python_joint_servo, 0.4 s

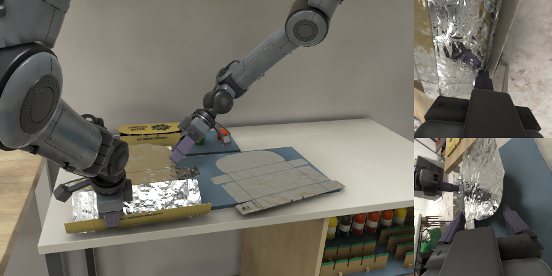R joints 25 12 -36 35 -63 1 14, 408 -46 942, -3 79 -61, 80 -35 -49, 88. L joints -5 31 -45 86 -10 -40 -53, 320 180 893, 31 -14 -94, -86 38 -34, 0. Torso joints 757. Base. Camera -330 463 1387, 70 -60 -39, -64 -77 2
right.servo_j([0.441, 0.209, -0.625, 0.615, -1.093, 0.017, 0.237])
right.gripper.move(0.088)
left.servo_j([-0.095, 0.546, -0.793, 1.493, -0.170, -0.702, -0.921])
left.gripper.move(0.000)
torso.move(0.757)
base.move(0.000, 0.000, 0.000)

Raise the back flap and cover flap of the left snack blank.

right.servo_j([0.285, 0.257, -0.578, 0.926, -1.014, -0.114, 0.304])
right.gripper.move(0.031)
left.servo_j([-0.030, 0.464, -0.690, 1.443, -0.473, -0.912, -0.811])
